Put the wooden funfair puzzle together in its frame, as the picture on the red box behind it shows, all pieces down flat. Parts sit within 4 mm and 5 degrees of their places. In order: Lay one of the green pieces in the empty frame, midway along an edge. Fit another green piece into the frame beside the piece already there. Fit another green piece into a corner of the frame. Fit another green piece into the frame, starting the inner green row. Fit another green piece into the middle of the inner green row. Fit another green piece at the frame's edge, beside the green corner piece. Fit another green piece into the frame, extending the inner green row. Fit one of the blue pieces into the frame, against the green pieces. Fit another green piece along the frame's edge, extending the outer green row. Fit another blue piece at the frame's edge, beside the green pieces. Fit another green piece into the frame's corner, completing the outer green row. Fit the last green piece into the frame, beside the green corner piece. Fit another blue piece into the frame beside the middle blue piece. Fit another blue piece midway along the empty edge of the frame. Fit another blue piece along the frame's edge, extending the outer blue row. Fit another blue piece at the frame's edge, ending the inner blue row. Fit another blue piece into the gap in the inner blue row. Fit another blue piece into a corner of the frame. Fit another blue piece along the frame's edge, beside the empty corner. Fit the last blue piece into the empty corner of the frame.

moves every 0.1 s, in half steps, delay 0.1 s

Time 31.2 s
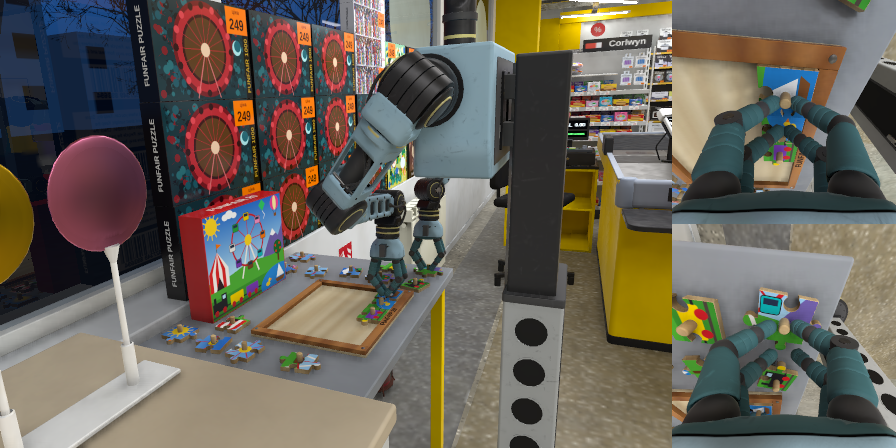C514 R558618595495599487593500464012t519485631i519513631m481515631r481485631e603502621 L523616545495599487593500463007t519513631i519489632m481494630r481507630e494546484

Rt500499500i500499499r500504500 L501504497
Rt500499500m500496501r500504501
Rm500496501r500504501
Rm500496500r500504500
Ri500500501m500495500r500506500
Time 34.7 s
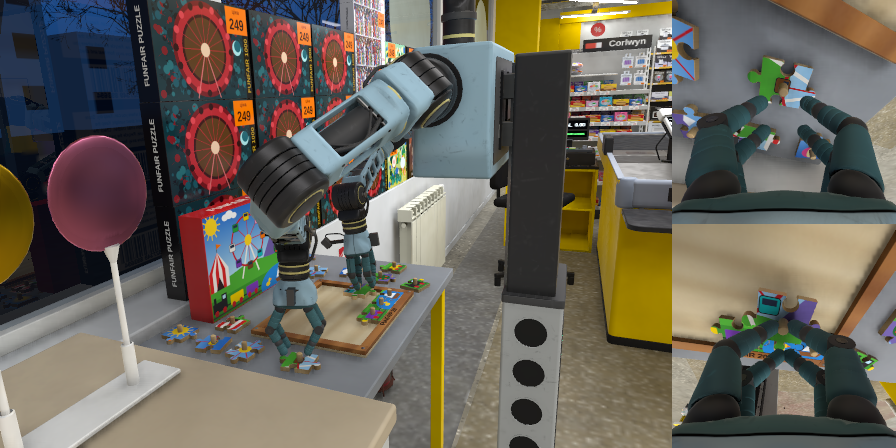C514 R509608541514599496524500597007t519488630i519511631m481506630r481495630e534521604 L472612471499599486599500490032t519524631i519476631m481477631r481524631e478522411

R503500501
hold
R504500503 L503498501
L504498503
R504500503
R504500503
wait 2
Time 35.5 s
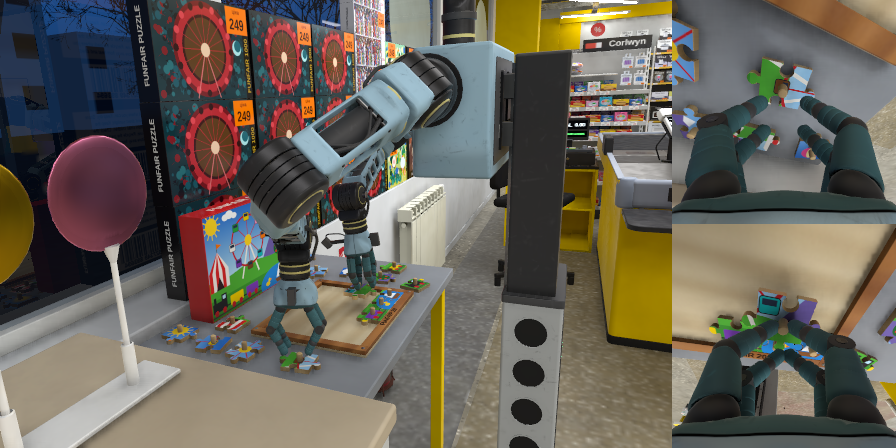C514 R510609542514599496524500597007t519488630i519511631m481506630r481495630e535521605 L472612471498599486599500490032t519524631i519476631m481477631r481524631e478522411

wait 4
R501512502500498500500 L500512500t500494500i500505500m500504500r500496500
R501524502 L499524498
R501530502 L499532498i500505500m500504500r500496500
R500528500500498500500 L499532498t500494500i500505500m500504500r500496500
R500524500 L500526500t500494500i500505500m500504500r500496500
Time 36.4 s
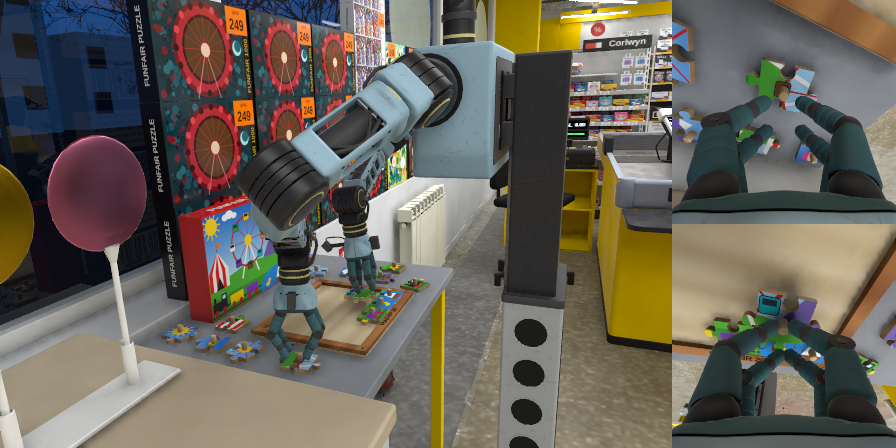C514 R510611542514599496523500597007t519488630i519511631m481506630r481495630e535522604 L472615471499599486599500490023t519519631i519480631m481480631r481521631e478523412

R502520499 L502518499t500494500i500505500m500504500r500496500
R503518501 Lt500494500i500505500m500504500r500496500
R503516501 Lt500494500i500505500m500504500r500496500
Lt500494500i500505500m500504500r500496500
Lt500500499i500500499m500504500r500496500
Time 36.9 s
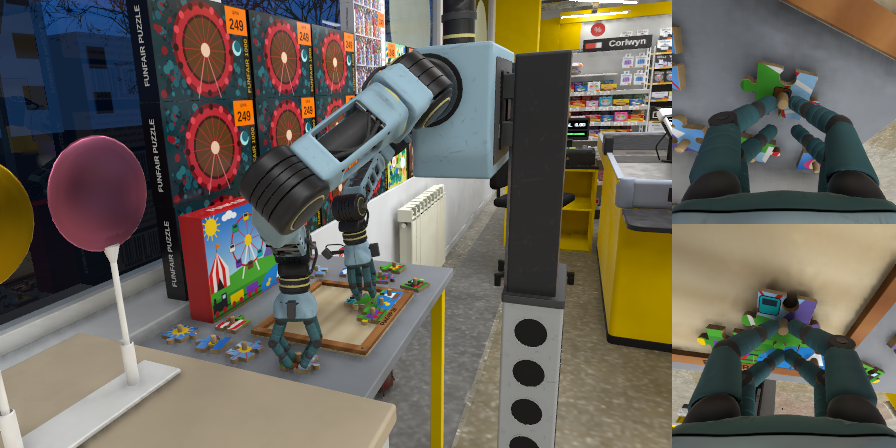C514 R510616542514599496523500597007t519488630i519511631m481506630r481495630e535525602 L472618471499599486599500490009t519511632i519485631m481485631r481515631e478525413

R500502500 Li500500499m500504500r500496500
Lm500504500r500496500
Lm500504501r500499501
Lt500497499i500505499m500503499r500497499
Lt500494498i500508497m500505497r500495497
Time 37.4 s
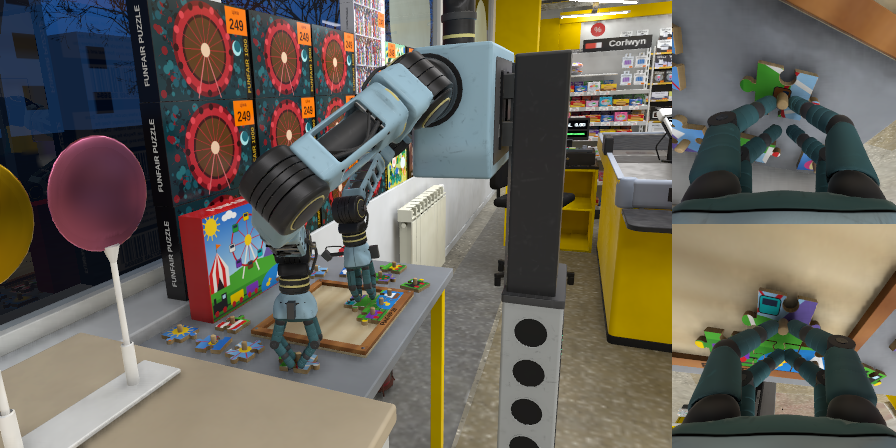C514 R509617542514599496523500597007t519488630i519511631m481506630r481495630e535525602 L471618471498599486599500490010t519511631i519485631m481491631r481510631e478525413

Lt500495499i500506498m500502498r500496498
Rt500505498i500490496m500492496r500508496 L503498501i500506498m500502499
Rt500502500i500497499m500497499r500503499 L503492501r500498499
R503496501t500499500i500501500m500501500r500499500 L503484501i500507498m500502499
R503488501t500497500i500503500m500503500r500497500 L504468503500496500500t500495498
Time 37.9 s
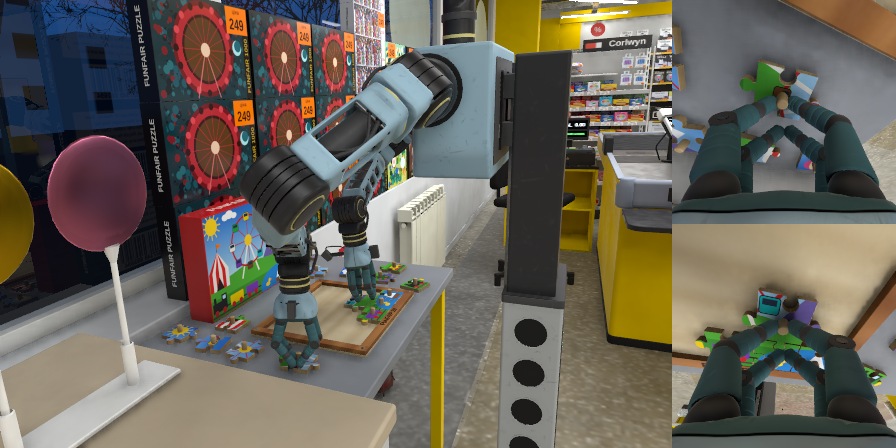C514 R509617542514599496523500597007t519487631i519511631m481506630r481494630e535525602 L472618471498599486599500490008t519510631i519486631m481493629r481508629e478525413

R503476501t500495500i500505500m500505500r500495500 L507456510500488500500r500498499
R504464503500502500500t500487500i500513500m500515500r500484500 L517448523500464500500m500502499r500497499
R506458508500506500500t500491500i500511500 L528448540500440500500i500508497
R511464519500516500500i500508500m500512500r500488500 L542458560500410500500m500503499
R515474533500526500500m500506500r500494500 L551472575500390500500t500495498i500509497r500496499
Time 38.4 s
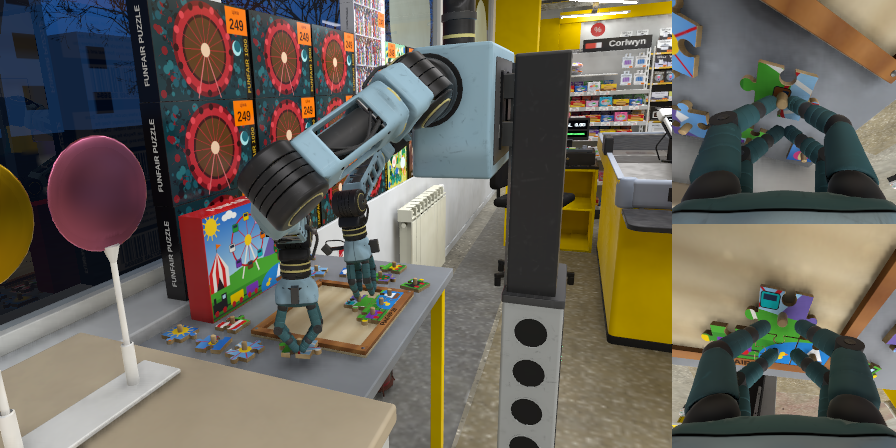C514 R510612542514599496524500597028t519477631i519521631m481518631r481482631e535523604 L473611473501599486600500504007t519510631i519486631m481494629r481507629e478523412

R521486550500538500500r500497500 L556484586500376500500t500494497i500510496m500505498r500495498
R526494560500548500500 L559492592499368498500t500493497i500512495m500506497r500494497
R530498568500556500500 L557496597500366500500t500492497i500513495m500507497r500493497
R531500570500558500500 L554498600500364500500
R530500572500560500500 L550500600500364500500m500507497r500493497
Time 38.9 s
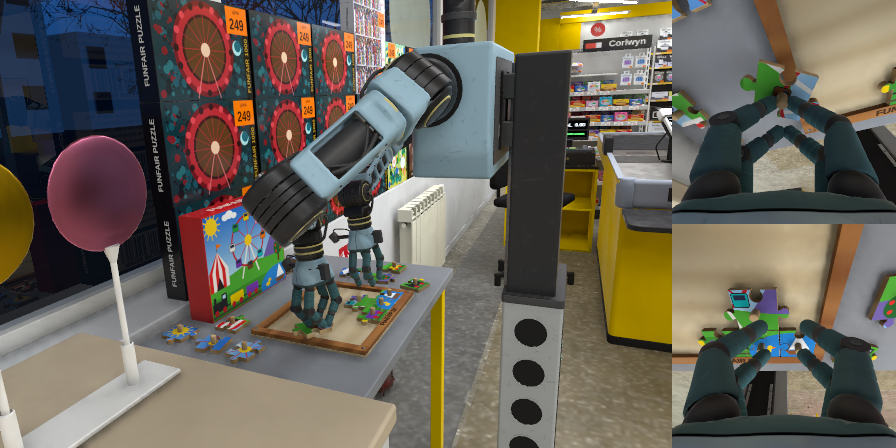C514 R513609551512599493547501588032t519476631i519524631m481523631r481476631e544520612 L484607490510599491567500575007t519509631i519486631m481494629r481506629e477532421

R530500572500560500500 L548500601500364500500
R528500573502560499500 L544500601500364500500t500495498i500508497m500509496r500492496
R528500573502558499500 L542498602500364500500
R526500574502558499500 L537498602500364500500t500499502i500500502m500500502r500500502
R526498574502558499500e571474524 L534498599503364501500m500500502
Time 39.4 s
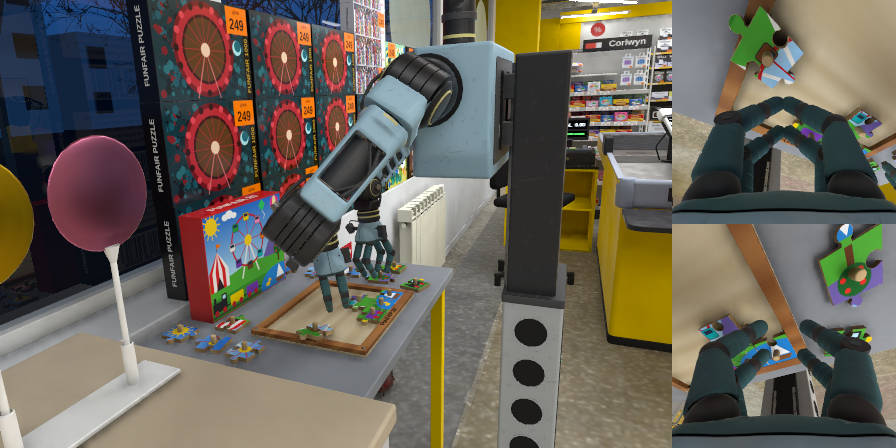C514 R518609565509599488578500563032t519476631i519524631m481523631r481476631e560517620 L493607510514599502482501598000t519505629i519493629m481494629r481506629e482544433

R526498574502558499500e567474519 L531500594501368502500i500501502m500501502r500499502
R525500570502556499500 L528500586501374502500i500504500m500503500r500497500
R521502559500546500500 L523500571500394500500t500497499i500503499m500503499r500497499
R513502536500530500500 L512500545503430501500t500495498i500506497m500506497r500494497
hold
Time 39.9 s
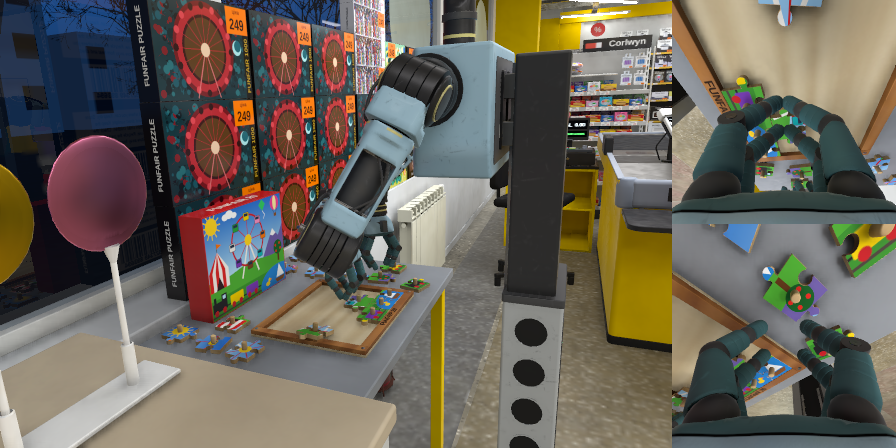C514 R523609579504599486596500529032t519476631i519524631m481523631r481476631e573513624 L498607528507599511414501550000t518505632i519492632m481494632r481507632e491554445

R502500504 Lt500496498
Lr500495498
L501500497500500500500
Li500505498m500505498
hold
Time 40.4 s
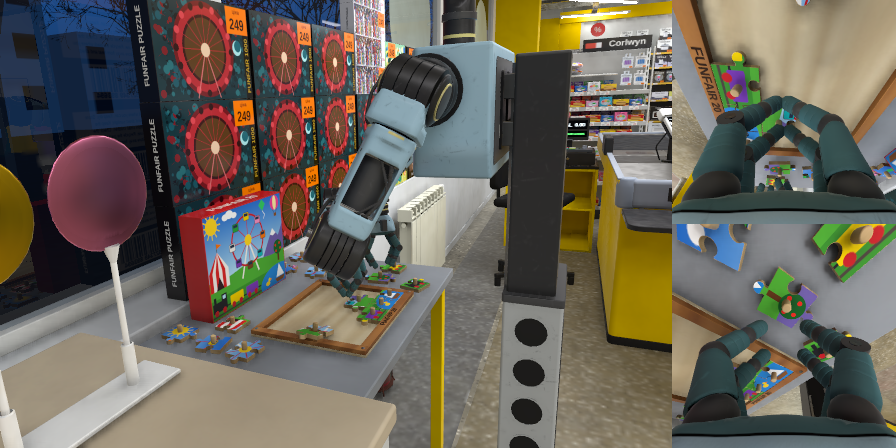C514 R524609582503599486597500523032t519476631i519524631m481523631r481476631e575512624 L499607531505599513407500536000t518504631i519492631m481494631r481507631e494555447

Lt500497499
L500500496500502500500t500499499i500503498m500503498r500497498
L495500489500508500500t500507500i500496500m500495500r500505500
L487500473500524500500t500517500i500487500m500485500r500514500
L472502447500548500500t500519500i500484500m500482500r500517500
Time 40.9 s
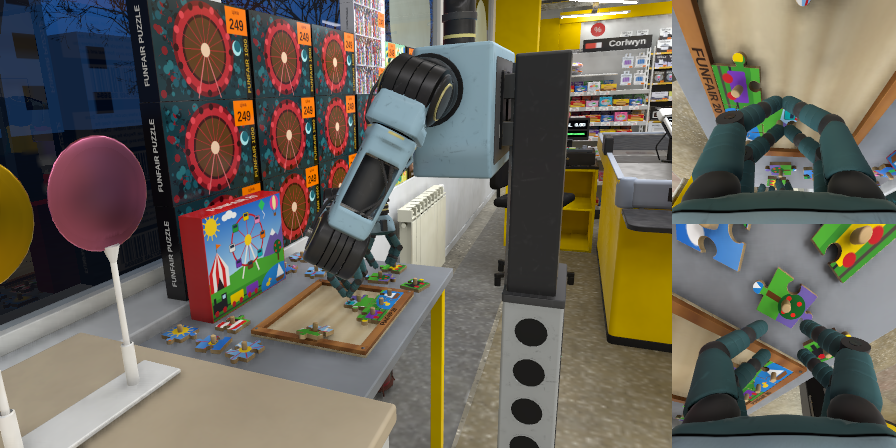C514 R524609582503599486597500523032t519476631i519524631m481523631r481476631e575512624 L499608531505599513407500537000t518506631i519491631m481493631r481507631e493555447

L456504417500576500500
L441506391500598500500
L437504382500606500500
L441504389500600500500i500499500m500499500r500501500
L453504410500582500500
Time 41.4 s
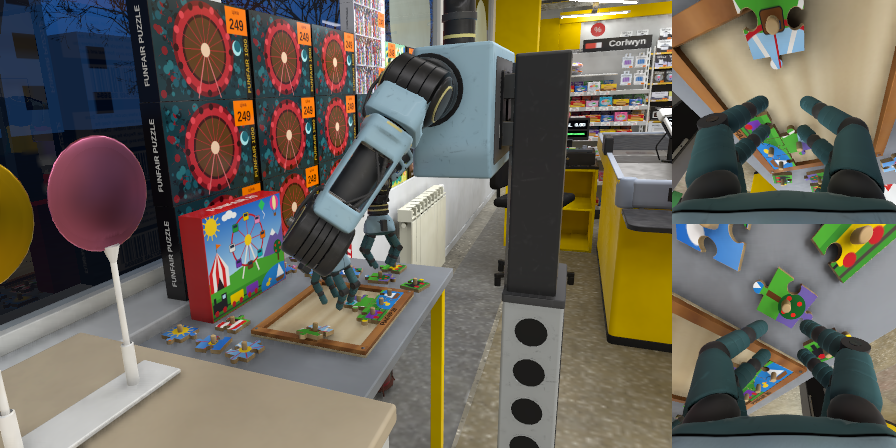C514 R524609582503599486597500523032t519476631i519524631m481523631r481476631e575512624 L491608516510599509435500576032t519524631i519476631m481476631r481524631e486548435

L467504440500556500500
L481504465500532500500
Lt500499500
hold
hold
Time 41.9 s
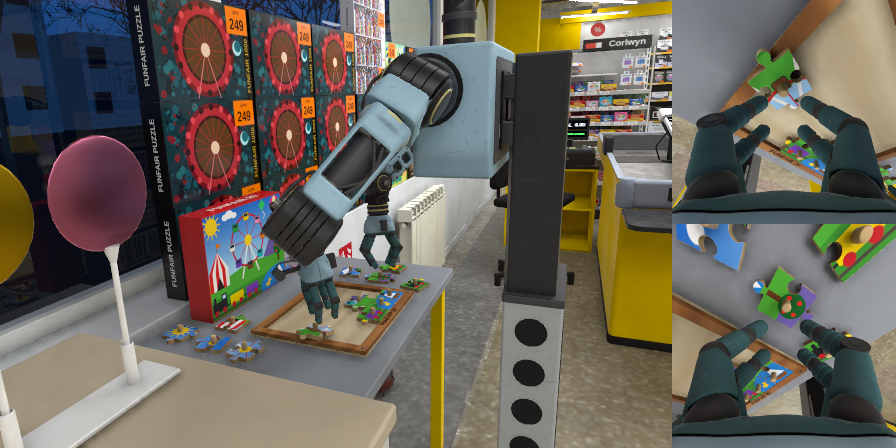C514 R524609582503599486597500523032t519476631i519524631m481523631r481476631e575512624 L484609504513599505468500595033t519525631i519476631m481476631r481524631e482541426

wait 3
L502502499496500502500t500495500i500505500m500505500r500495500
L503506501493500503500
L505510502487500506500t500495500
L506512504484500508500t500495500i500505500m500505500r500496500
L504514505482500509500t500495500i500504500m500504500r500496500
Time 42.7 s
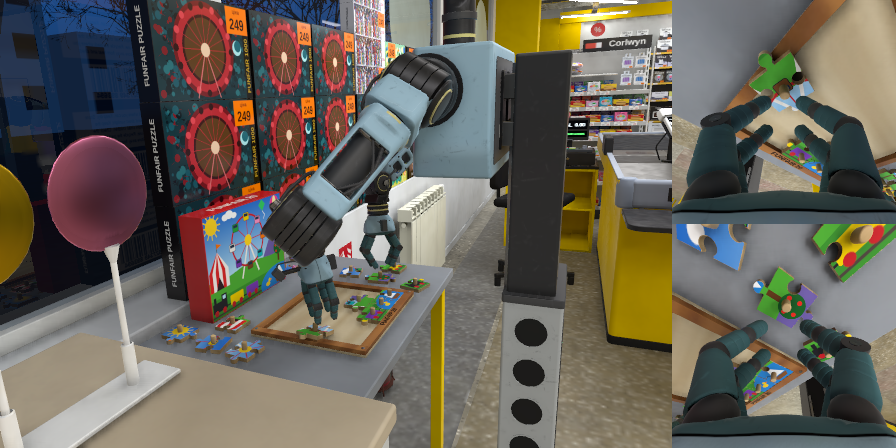C514 R524609582503599486597500523032t519476631i519524631m481523631r481476631e575512624 L484610504512599501469502595023t519519631i519480631m481480631r481520631e482541428

L504514503482500509500t500495500i500504500m500504500r500496500
L503516501486500507500t500495500i500504500m500504500r500496500
L502516499489500505500t500495500i500504500m500504500r500496500
L502518499t500495500i500504500m500504500r500496500
L501516497t500499500i500504500m500504500r500496500
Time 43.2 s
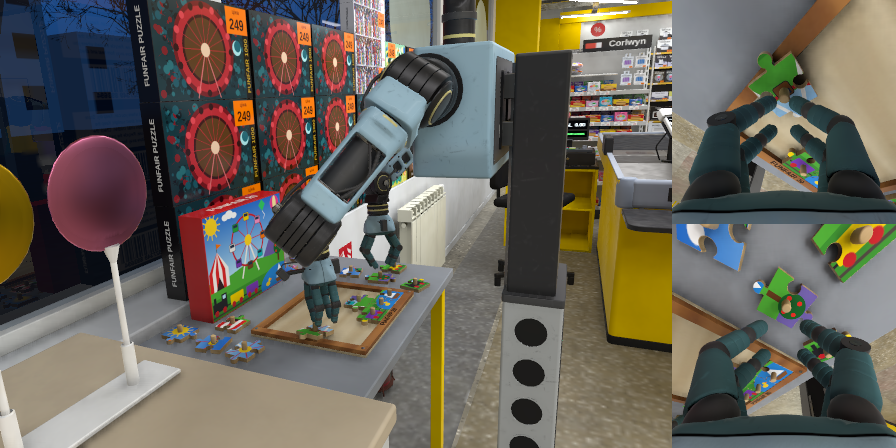C514 R524609582503599486597500523032t519476631i519524631m481523631r481476631e575512624 L484613504507599491469511594010t519512631i519485631m481485631r481515631e481544434

L501514497t500501500i500499500m500504500r500496500
L500510496m500504500r500496500
Lm500504500r500498500
L501502497m500504500r500501500
Lm500504500
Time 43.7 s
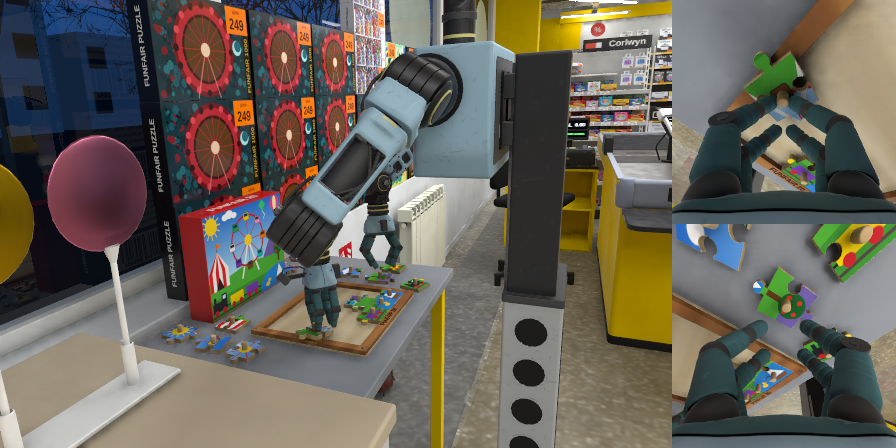C514 R524609582503599486597500523032t519476631i519524631m481523631r481476631e575512624 L484616504506599489469512594010t518512631i519485631m481491631r481510631e482545435

Lt500498499i500503499m500502499r500497499
L501494497t500494498i500508497m500506497r500492497
L501488497t500496498i500506498m500503498r500493498
L502476499
L502470499t500499500m500503499
L504464503500496500500t500499502i500500502m500502501r500498501
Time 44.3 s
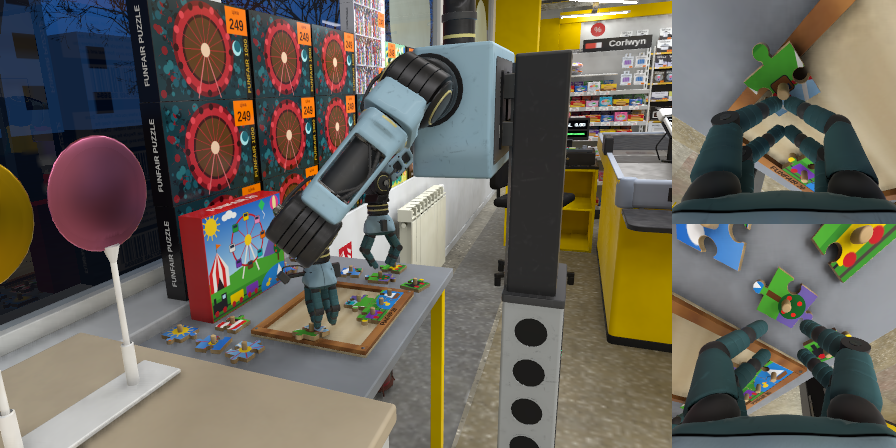C514 R524609582503599486597500523032t519476631i519524631m481523631r481476631e575512624 L484614504506599490468512594000t518507629i519491629m481494630r481507630e482544434

L505464506501488502500i500500502r500497501
L509470520501468502500t500498501i500501502
L516480534502446504500t500497500i500503501
L521490550504424505500i500504500
L520494542504434505500i500502499m500504498r500496498
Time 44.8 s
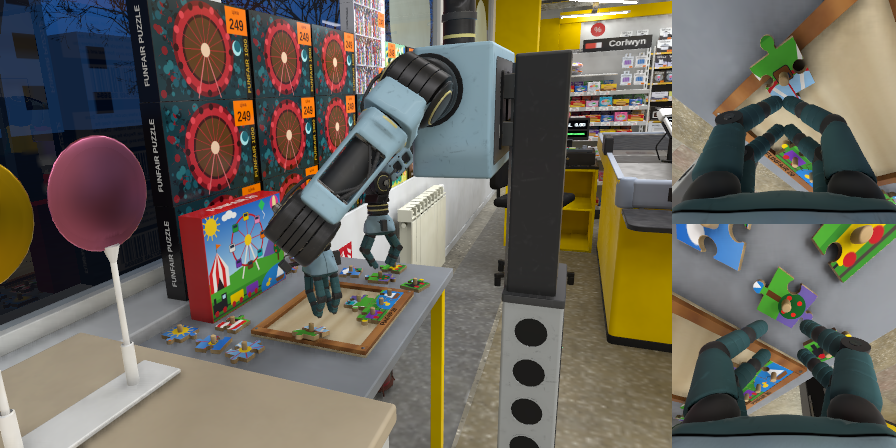C514 R524609582503599486597500523032t519476631i519524631m481523631r481476631e575512624 L485608506506599491456511589000t518506631i519491631m481494632r481507632e481544435

L513498527504456503500t500496498i500506497m500508496r500492496
Lm500508497r500492497
hold
Li500505498
Lm500507497
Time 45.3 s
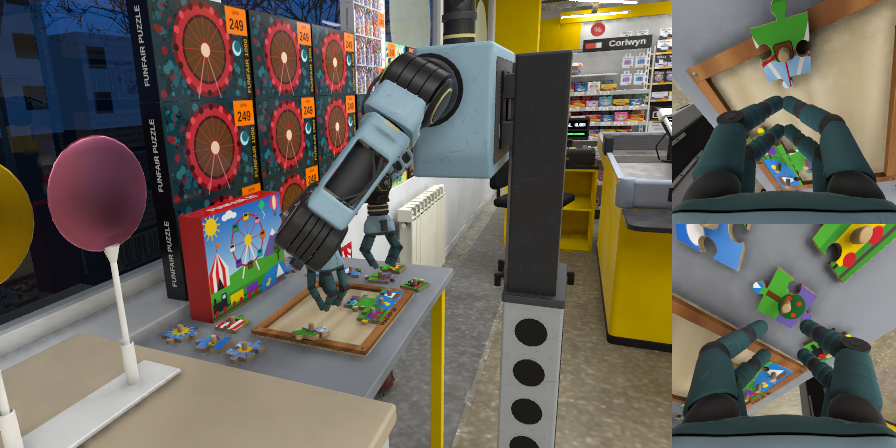C514 R524609582503599486597500523032t519476631i519524631m481523631r481476631e575512624 L488608512507600494432509573000t518505631i519492631m481494632r481506632e484547439

L497500493502506499500t500498499i500504498m500505497r500494497
L486500476512520497500t500505500i500498500m500498499r500502499
L476500458519534493500t500514500i500488500m500487499r500513499
L468502447524544491500t500518500i500484500m500482499r500518499
L468500447523544492500t500515500m500484500r500516500
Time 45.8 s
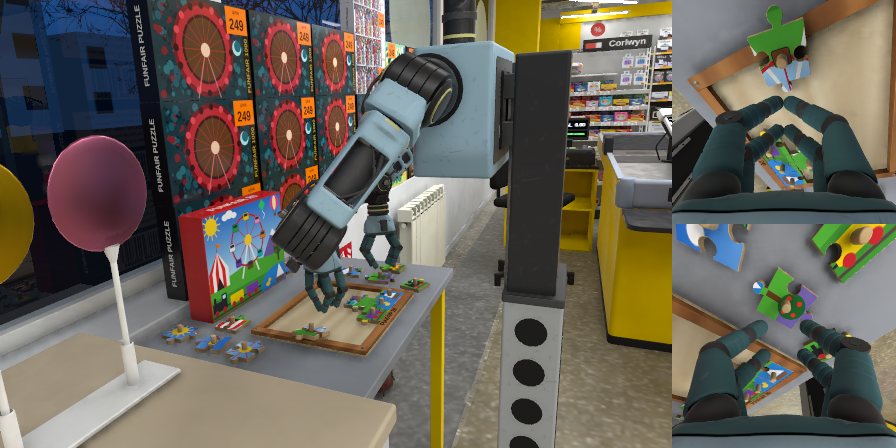C514 R524609582503599486597500523032t519476631i519524631m481523631r481476631e575512624 L486608510508600498438507578003t518509631i519490631m481491631r481509631e483546434

L476500463517532494500i500491500
L488500479
Lm500499500r500501500
hold
hold
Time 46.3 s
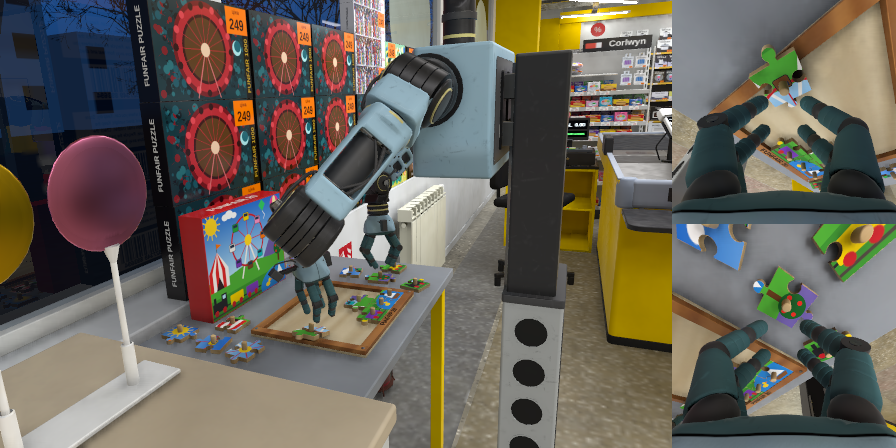C514 R524609582503599486597500523032t519476631i519524631m481523631r481476631e575512624 L482608503513599507455500589032t519524631i519476631m481476631r481524631e482540425

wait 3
L501500497
hold
hold
L502502499495500503500t500495500i500505500m500505500r500495500
L503506501491500504500
L504510503486500507500i500505500m500505500r500495500
L502514504480500509500t500495500i500505500m500505500r500495500
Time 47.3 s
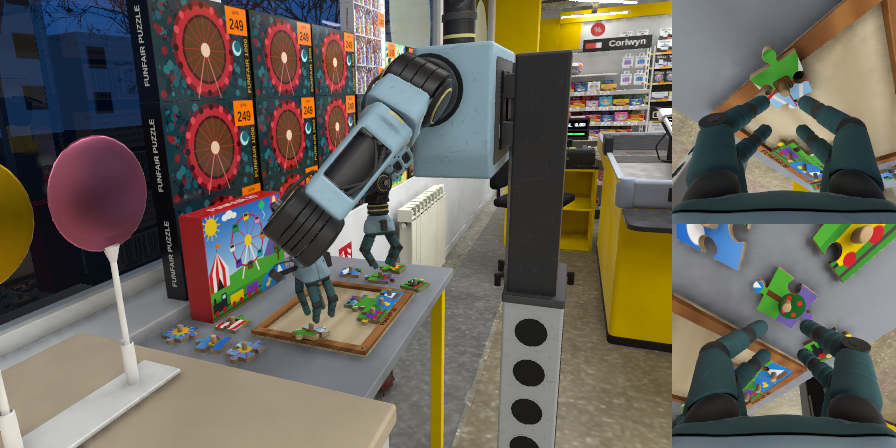C514 R524609582503599486597500523032t519476631i519524631m481523631r481476631e575512624 L482609503512599505455501589026t519521631i519478631m481479631r481521631e482541425

L503516505479500512500t500495500i500505500m500505500r500495500
L502518504479500512500i500505500m500505500r500495500
L504520503483500510500t500495500i500505500m500505500r500495500
L502520499486500507500t500495500i500505500m500505500r500495500
L501518497i500505500m500505500r500495500
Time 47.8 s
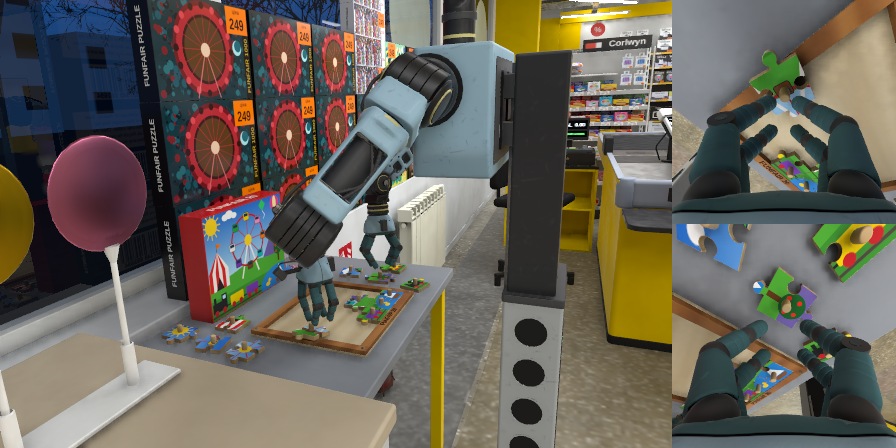C514 R524609582503599486597500523032t519476631i519524631m481523631r481476631e575512624 L482612504505600492454510589013t519515631i519485631m481486631r481515631e482544433

L500516496t500495500i500505500m500505500r500495500
L500514496t500501500i500499500m500505500r500495500
L500512496i500500499m500505500r500495500
Lt500498499i500503499m500503500
Lt500494499i500508498m500504498r500496498
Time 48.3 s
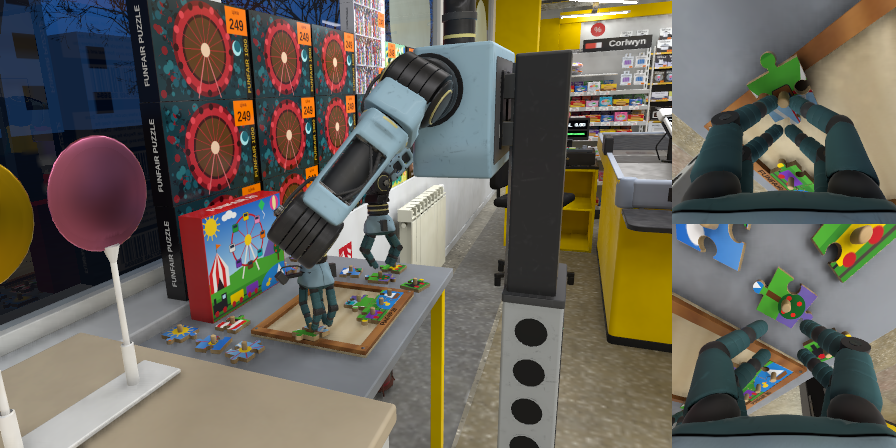C514 R524609582503599486597500523032t519476631i519524631m481523631r481476631e575512624 L482615503504599488454513588010t518513631i519486632m481492631r481508631e482545435

Lt500491497i500512496m500508495r500491495
Lt500490496i500515494m500511494r500488494
L501494497r500489494
L501488497i500515494m500511495
L501478497
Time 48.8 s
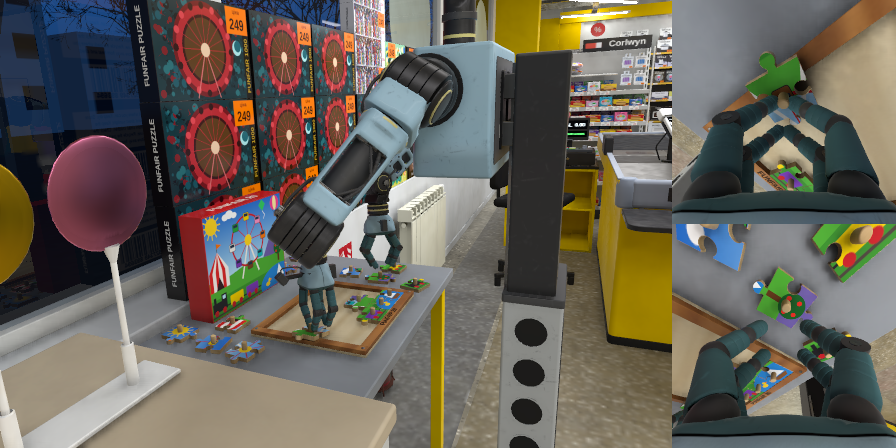C514 R524609582503599486597500523032t519476631i519524631m481523631r481476631e575512624 L482616503504599488454512588006t518510631i519488631m481494630r481506630e482545435

L502470499
L504464503501496502500
L506462508501488502500
L510472522503468501500
L517482536504446503500
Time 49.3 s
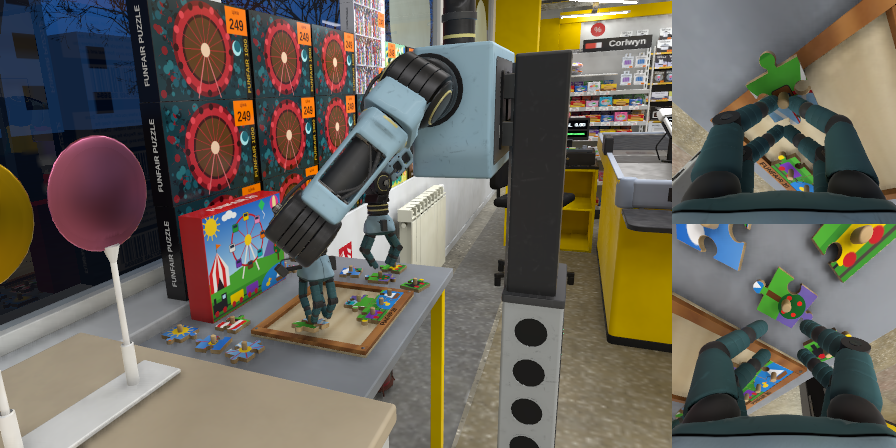C514 R524609582503599486597500523032t519476631i519524631m481523631r481476631e575512624 L482610504503599488453512587006t518510631i519488631m481494630r481506630e481544434

L525492552506420504500
L530496563509400505500
L534498568512388506500
L535498570512382507500
L534498568515380508500e543534535
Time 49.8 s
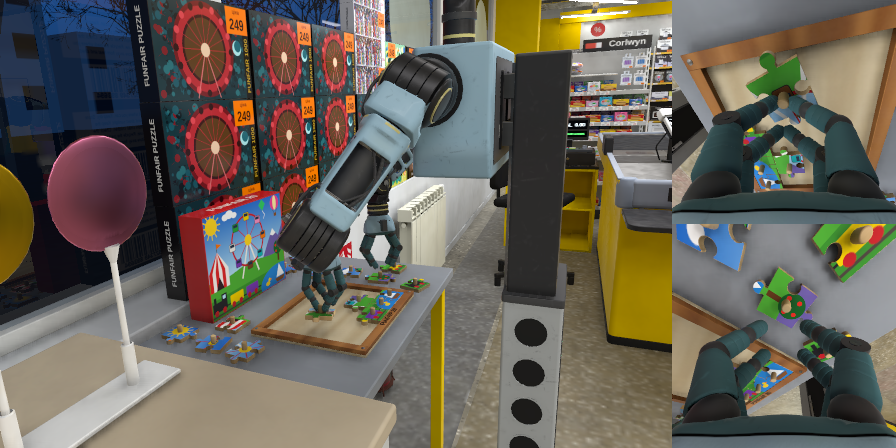C514 R524609582503599486597500523032t519476631i519524631m481523631r481476631e575512624 L486608514505600495416507553006t518510631i519488631m481494630r481506630e486549440

L534496566515380508500e529524533
L534496562517382508500e516514530
L533496555517388508500e499502531
L529498548515404508500e490494529
L524500537512422507500e484490527
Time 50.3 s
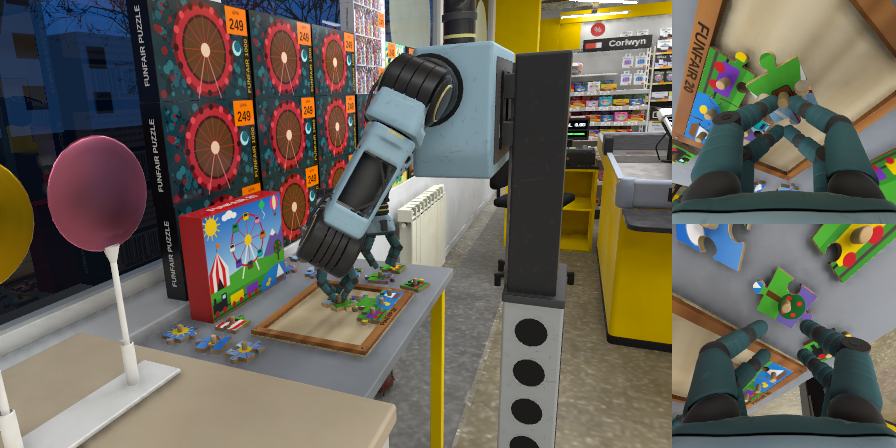C514 R524609582503599486597500523032t519476631i519524631m481523631r481476631e575512624 L492608527499600507403500477006t518510631i519488631m481494630r481506630e491554446

L517502523509446505500e487494519
L510504511505466502500
L506506504
L503506501
hold
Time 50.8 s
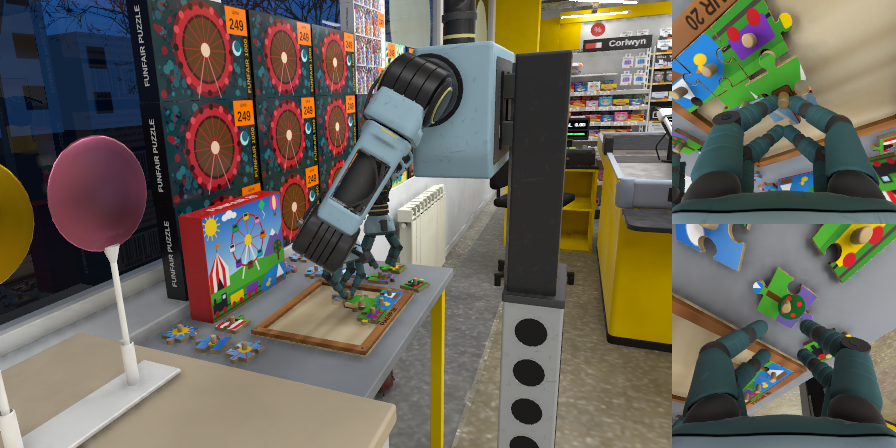C514 R524609582503599486597500523032t519476631i519524631m481523631r481476631e575512624 L496608532492599511418500443006t518510631i519488631m481494630r481506630e489553450

hold
L501502497
hold
hold
hold
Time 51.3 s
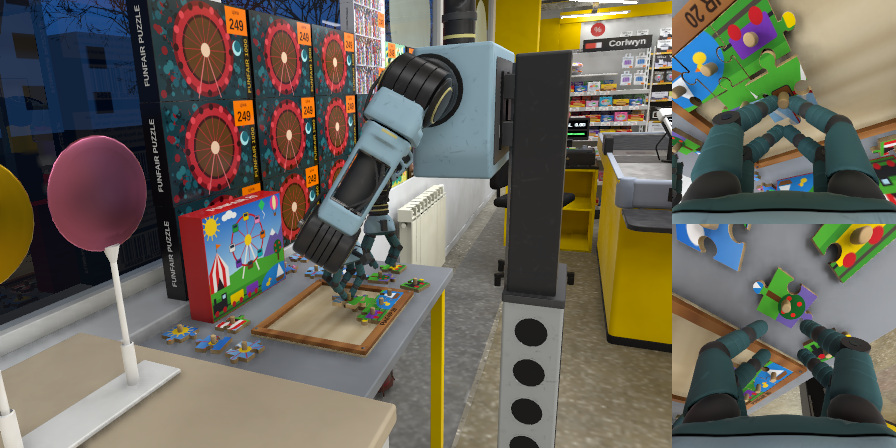C514 R524609582503599486597500523032t519476631i519524631m481523631r481476631e575512624 L496609532492599511418500442006t518510631i519488631m481494630r481506630e490553450

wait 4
L501510502502500499500
L502522504503500496500
L502528504
L501528502503500496500
L502524499
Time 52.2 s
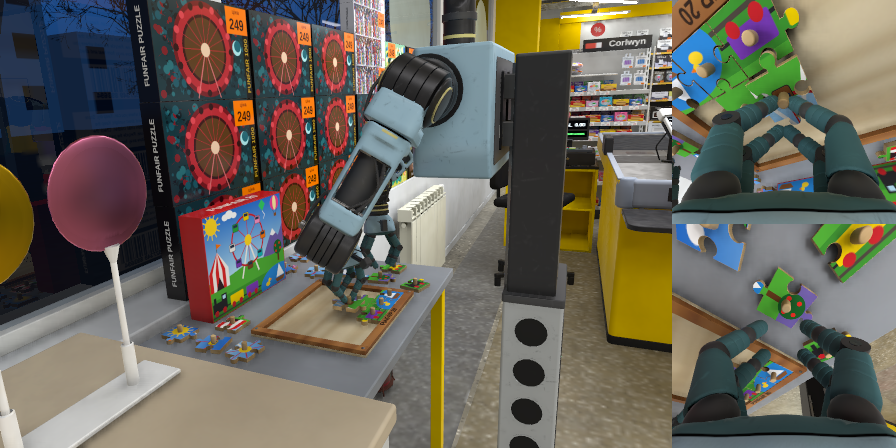C514 R524609582503599486597500523032t519476631i519524631m481523631r481476631e575512624 L496612533494599512418501442006t518510631i519488631m481494630r481506630e490553451

L501520497
L501518497
L501514497
L501512497
hold
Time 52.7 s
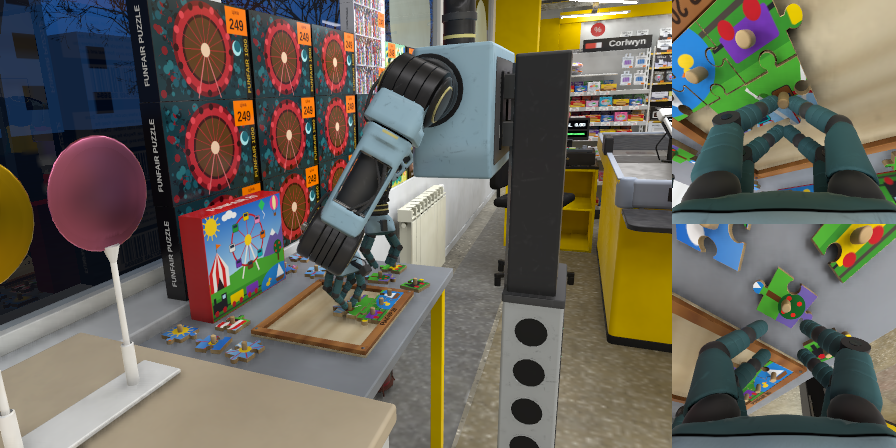C514 R524609582503599486597500523032t519476631i519524631m481523631r481476631e575512624 L496616533494599512418502442006t518510631i519488631m481494630r481506630e491554451

hold
hold
hold
R503500501500504500500 Lt500496499i500508497m500505498r500495498
R503502505500508500500 L500496500t500499500i500499500m500499500r500499500
R504506509500510500500 L502486499t500502500i500498500m500498500r500502500
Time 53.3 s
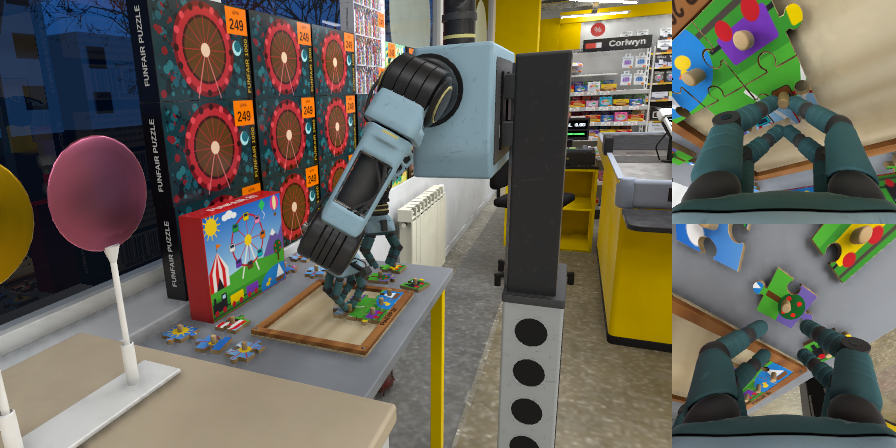C514 R524609582503599486597500522032t519476631i519524631m481523631r481476631e575512624 L496617533494599512418502442007t518511631i519488632m481494630r481506630e491554450

R504510509502510499500 L501476497t500504500i500496500m500496500r500504500
R505512506 L498464492t500511499i500491499m500488500r500513500
R504512503 L491458480500498500500t500513499i500489499m500485500r500516500
L479462455500494500500t500509500i500492500
L462472425500492500500m500492500r500508500
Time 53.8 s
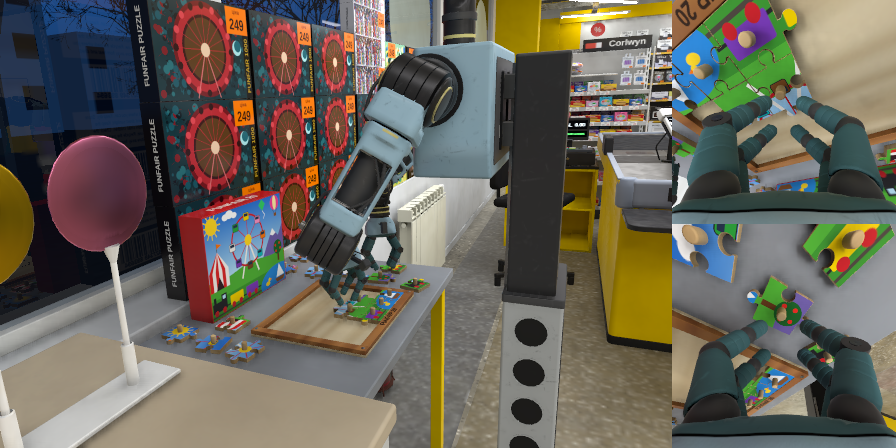C514 R525612584503599486598499517032t519476631i519524631m481523631r481476631e576513624 L495611532494599512418502442028t518522631i519478631m481482631r481518631e490554449

L445486389498488501500i500499500
L429494361498486501500
L422498345498484501500
L416500336498484501500e491420356
L415500335499484503500
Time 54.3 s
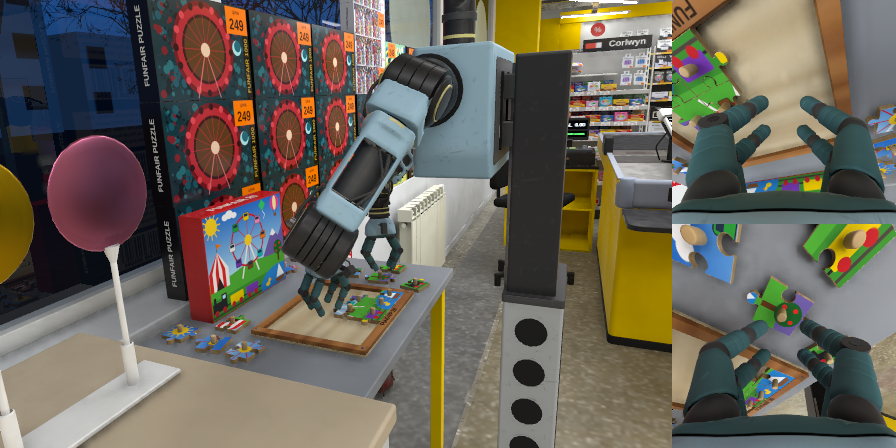C514 R524612584503599486598499517032t519476631i519524631m481523631r481476631e576513624 L483609509493599512424502435032t518524631i519476631m481476631r481523631e488548430

L415498335499484503500
L417498334499482503500
L417498335498482501500
L419498339498482501500
L421498347498484501500
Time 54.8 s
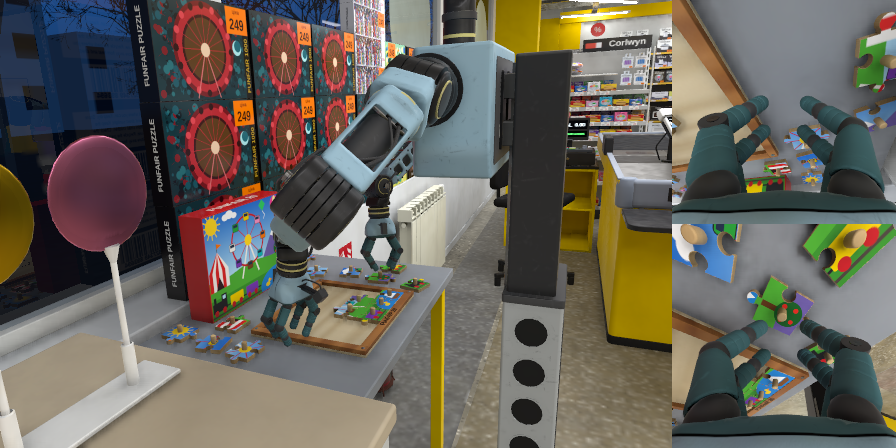C514 R524612584503599487599499517032t519476631i519524631m481523631r481476631e575513624 L467609477491599510432501427032t518524631i519476631m481476631r481523631e488528404

L430500367499486503500
L444504392499490503500
L462510425499492503500
L479512455
L490512478
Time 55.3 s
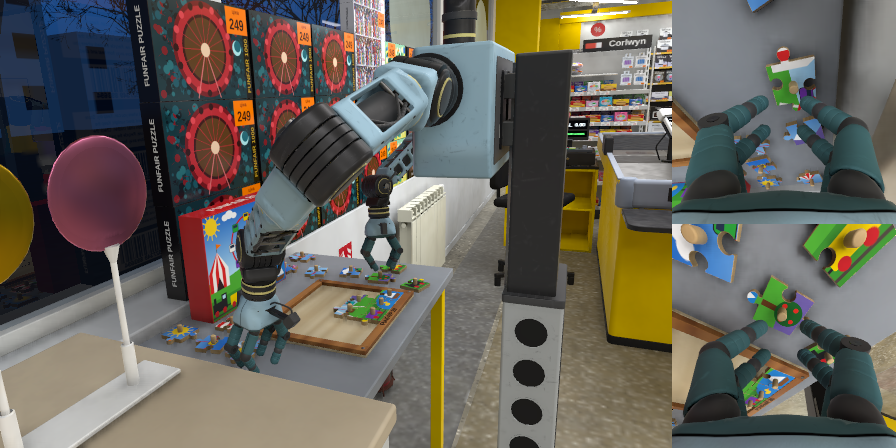C514 R524612583503599487599499517032t519476631i519524631m481523631r481476631e575513624 L455610455489599509438501422032t518524631i519476631m481476631r481523631e491512395

L498512490
hold
hold
hold
hold
hold
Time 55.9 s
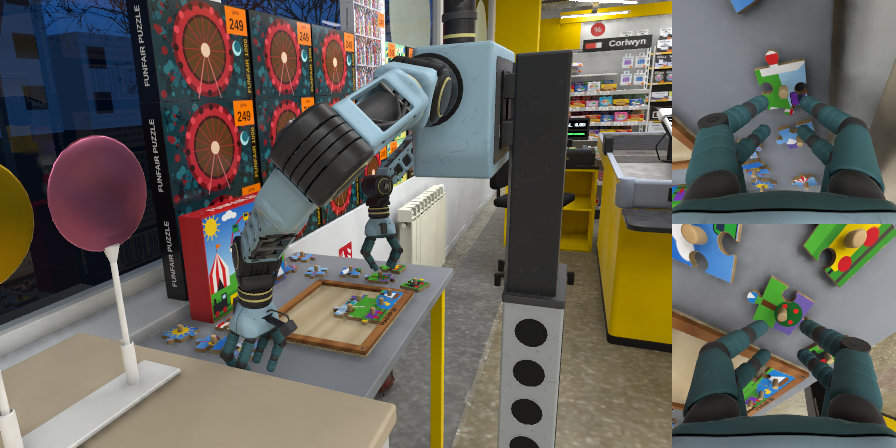C514 R524612583503599487598499517032t519476631i519524631m481523631r481476631e575513624 L454612453489599509438500421032t518524631i519476631m481476631r481523631e491512395

hold
L503498501
R501498497
hold
L501498502
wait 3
R499512503t500504500i500495500m500496500r500504500 L501512502t500495500i500505500m500504500r500496500
R499524503499500503500 L499524503
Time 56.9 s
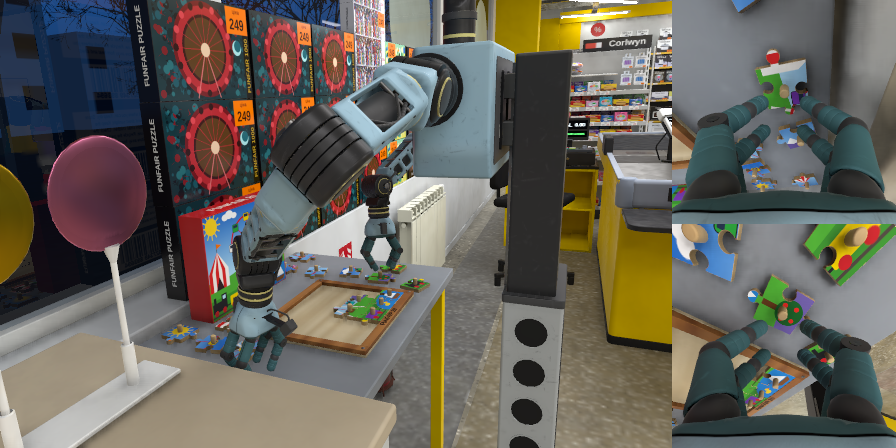C514 R524612583503599487598499517032t519476631i519524631m481523631r481476631e575513624 L454612453489599509438500421032t518524631i519476631m481476631r481523631e491512395

R499532503t500504500i500495500r500504500 L499532503t500495500i500505500
R501532502t500504500i500495500m500496500r500504500 L498532501t500495500i500505500m500504501r500496501
R500526500t500504500i500495500m500496500r500504500 L500526500t500495500i500505500m500504501r500496501
R500518500t500504500i500495500r500504500 L502518499t500495500i500505500m500504500r500496500
Rt500504500i500495500m500496500r500504500 Lt500495500i500505500m500505500r500495500
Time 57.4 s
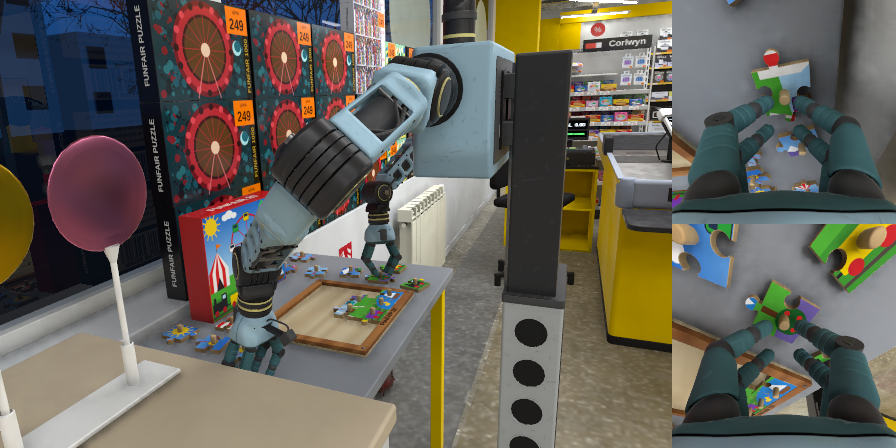C514 R524617584502599486599500517019t519482631i519517631m481518631r481482631e574515623 L453617454489599509438500421018t518517631i519483631m481482631r481518631e491516396

Rt500504500i500495500m500496500r500504500 Lt500495500i500505500m500506500r500494500
Rt500504500i500495500r500504500 Lt500495500i500505500
Rt500504500i500495500m500496500r500504500 Lt500499500i500501500m500505500r500495500
Rt500499500i500500499m500496500r500504500 Lm500506500r500494500
Rt500499500i500500499r500504500 Lt500501499r500494500
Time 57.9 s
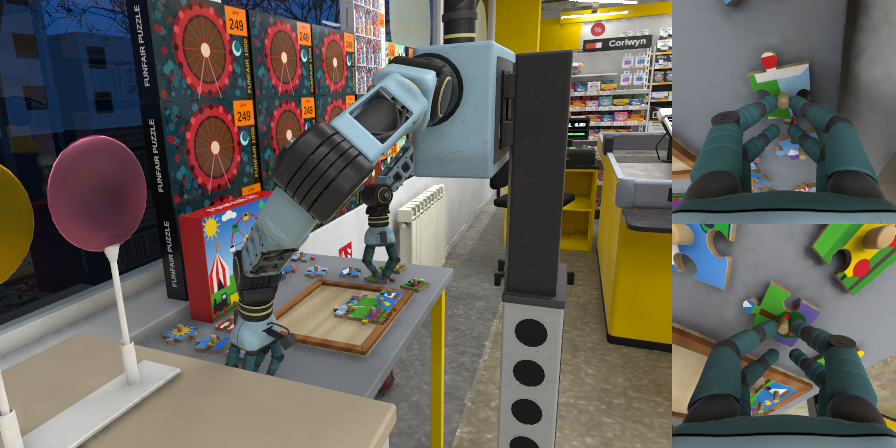C514 R524618584502599486598500517009t519487631i519512632m481513631r481487631e573516623 L453618454489599509438500421009t518512632i519487632m481488631r481512631e491517397

Rm500496501r500502501 Lm500505500r500494500
Rm500496500r500498500 Lt500497499i500505498m500503498r500497498
Rm500496500 Lt500493498i500509496m500507496r500494496
Rm500495500r500498500 Lt500490497i500514494m500511494r500489494
R503492501t500503498i500496498m500496498r500507498 Lt500490496i500515494m500511494r500489494
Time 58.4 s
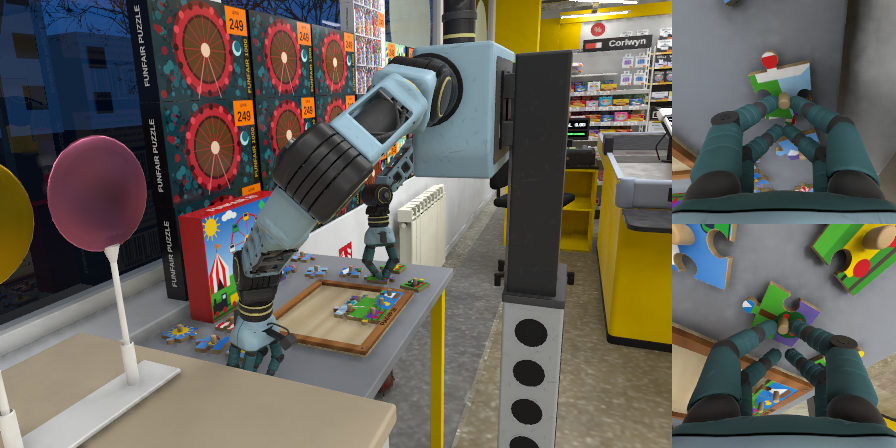C514 R524618584502599486598500517011t519486631i519512631m481508631r481489631e573516623 L453618454489599509438500421008t518512631i519487631m481493631r481506631e491517397

R502484499t500507497i500491496m500493496r500512496
R502470499500496500500t500509497i500487495m500490494r500515494 Lt500492497
R502458495500486500500m500491495
R503450488500464500500t500507498
R501448479500438500500
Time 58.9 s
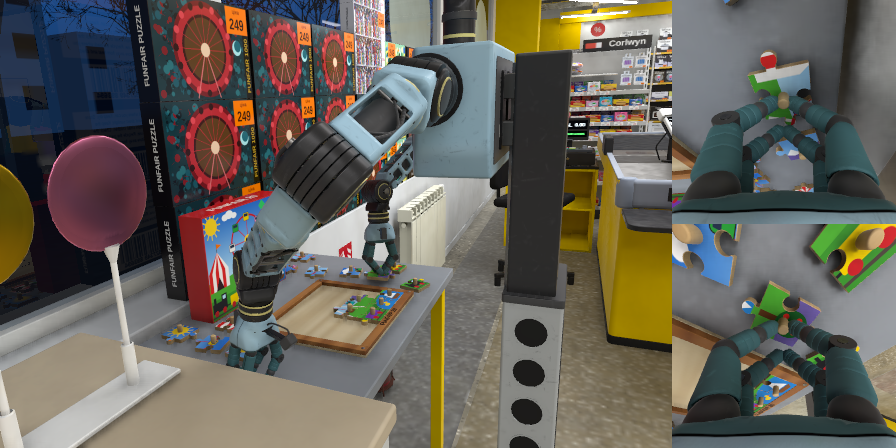C514 R524615584502599486598500519007t519488630i519511630m481505629r481493630e575514624 L453618454489599509438500421006t518511631i519488631m481494630r481505630e491517397

R502460472500410500500
R501474469502388499500e453492498
R499486465502374499500
R497494466502368499500
R494496468499364498500
